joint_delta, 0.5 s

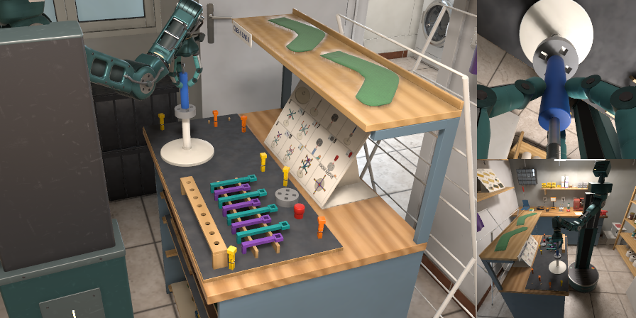R joints 54 52 74 34 -100 136, 457 -419 269, 0 0 -100, -100 -6 0, 21, tips 0 -20 152, 16 9 152, -15 9 152. Torso joints 786. Base. Camera -940 -52 834, 80 -32 -51, -36 -93 1

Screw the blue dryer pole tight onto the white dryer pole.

R456456600253579836486t500501499i499499499m501499499 B500500500
